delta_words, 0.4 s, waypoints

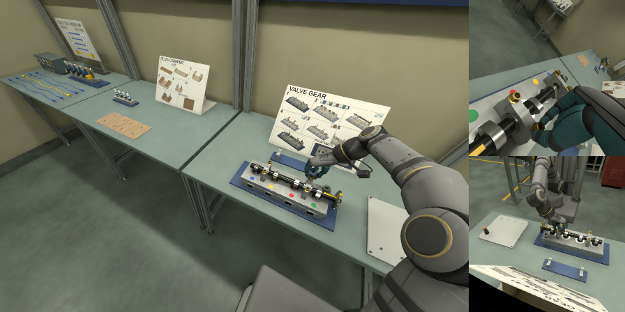R 281 487 381, 0 100 0, -95 0 31, 3, tips 13 29 104, 13 52 105, 6 36 62. Base. Camera 596, 0 71 70, 100 0 0

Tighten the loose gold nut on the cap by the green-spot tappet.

R left 1 tipnear 1 cw 31 close 3t501510497i502490497m500500496
